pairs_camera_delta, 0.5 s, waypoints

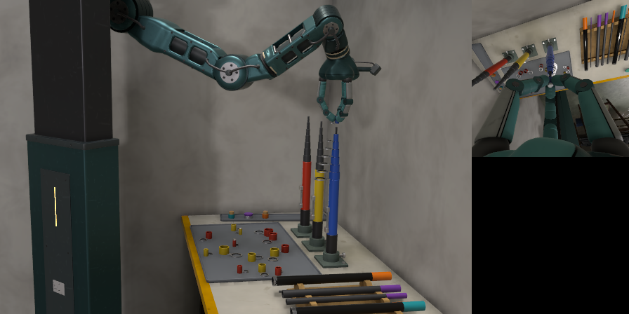R 258 -104 1531, -1 99 17, -58 13 -80, 5, tips 0 -11 151, 10 6 151, -9 5 152. Base. Camera 548, 1 -99 -17

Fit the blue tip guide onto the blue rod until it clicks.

position x=-1 y=+6 z=+1 rotation rx=+0.0 ry=+0.1 rz=-0.1 grip=-5 thumb thumb_x=+0 thumb_y=+7 thumb_z=-3 index index_x=-9 index_y=-5 index_z=-5 middle middle_x=+10 middle_y=-5 middle_z=-5 | base forward=+0 left=+0 turn_left=+0.1
